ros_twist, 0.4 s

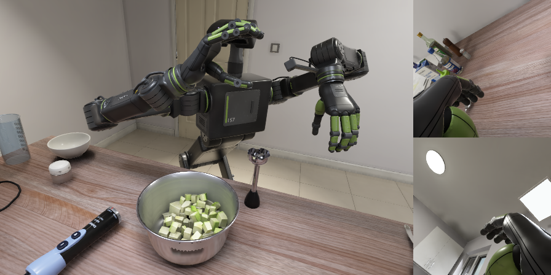R 475 -236 1312, 71 70 -8, -3 15 99, 78, tips 15 0 125, 21 93 125, 4 93 125, -12 94 122, -28 95 107. L 510 -11 1119, 1 1 -100, -94 34 0, 78, tips 15 0 124, 21 -93 126, 4 -93 125, -12 -94 122, -28 -95 107. Camera 878 -510 1371, -82 37 -43, 40 92 3

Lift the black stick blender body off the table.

right_twist: {linear: {x: -0.030, y: -0.072, z: -0.043}, angular: {x: -0.54, y: -0.19, z: 0.01}}
right_gripper: {position: 0.078}
right_thumb: {thumb_x: 0.000, thumb_y: 0.000, thumb_z: 0.000}
right_index: {index_x: 0.000, index_y: 0.000, index_z: 0.000}
right_middle: {middle_x: 0.000, middle_y: 0.000, middle_z: 0.000}
right_ring: {ring_x: 0.000, ring_y: 0.000, ring_z: 0.000}
right_little: {little_x: 0.000, little_y: 0.000, little_z: 0.000}
left_twist: {linear: {x: 0.001, y: -0.001, z: 0.001}, angular: {x: 0.00, y: 0.00, z: 0.00}}
left_gripper: {position: 0.078}
left_thumb: {thumb_x: 0.000, thumb_y: 0.000, thumb_z: 0.000}
left_index: {index_x: 0.000, index_y: 0.000, index_z: 0.000}
left_middle: {middle_x: 0.000, middle_y: 0.000, middle_z: 0.000}
left_ring: {ring_x: 0.000, ring_y: 0.000, ring_z: 0.000}
left_little: {little_x: 0.000, little_y: 0.000, little_z: 0.000}
